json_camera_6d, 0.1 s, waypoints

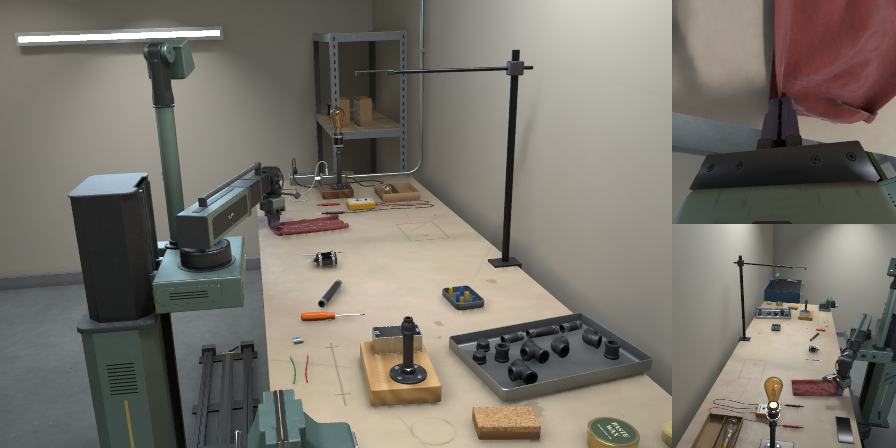R -234 -4 2344, 4 95 30, 61 21 -77, 2. Base. Camera 705, -3 -95 -30
{"arm": {"position": [-0.234, -0.004, 2.344], "rotation": [0.793, -0.207, 0.572, 0.608, 0.214, -0.765], "gripper": 0.002}, "base": [0.000, 0.000, 0.000]}

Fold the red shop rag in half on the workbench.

{"arm": {"position": [-0.235, -0.031, 2.336], "rotation": [0.796, -0.206, 0.569, 0.604, 0.214, -0.768], "gripper": 0.000}, "base": [0.000, 0.000, 0.001]}
